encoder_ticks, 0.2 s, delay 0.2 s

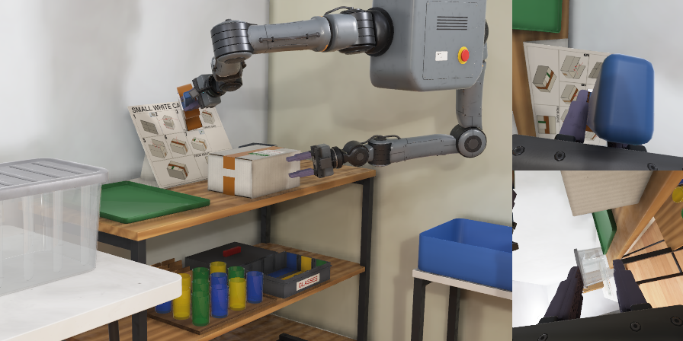R joints -1 13 -56 100 -8 -8 -84, 337 187 112, 45 88 -18, -8 -16 -98, 40. L joints 77 76 -96 116 -11 -44 11, 611 383 296, 89 10 -44, 43 5 90, 26. Torso joints 564. Base. Camera -1437 1790 551, 76 -62 -19, -63 -77 1
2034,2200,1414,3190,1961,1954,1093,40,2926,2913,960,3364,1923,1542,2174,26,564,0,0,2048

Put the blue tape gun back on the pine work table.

2033,2198,1413,3189,1963,1955,1092,40,2924,2917,958,3366,1938,1544,2166,1,564,-36,-99,1901
